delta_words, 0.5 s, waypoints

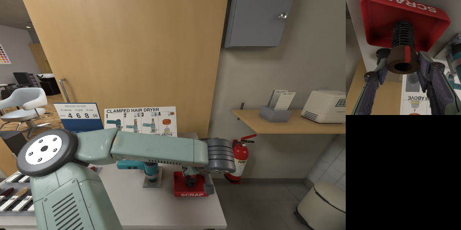R 77 410 347, -14 82 55, -97 0 -24, 49. Camera 1316, 0 42 91, 100 0 0

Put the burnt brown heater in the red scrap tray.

R down 10 near 1 tipaway 0 close 8
